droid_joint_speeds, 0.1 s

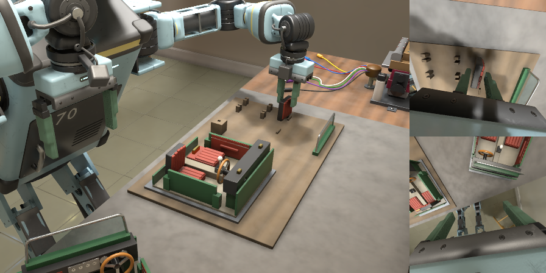R joints 153 45 -90 116 123 -101 73, 389 -188 237, 0 0 -100, 0 -100 0, 110. L joints 121 85 -85 110 -87 97 -63, 418 478 64, 0 0 -100, 100 3 0, 31. Torso joints 381. Base. Camera 925 -559 609, -52 68 -51, 78 62 2

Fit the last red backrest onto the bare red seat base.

[0.00, 0.00, 0.00, 0.00, 0.00, 0.00, 0.00, 0.00, -0.05, 0.01, -0.02, 0.01, -0.03, -0.06, 0.00, 0.72, 0.000, 0.000, 0.000, 0.00]
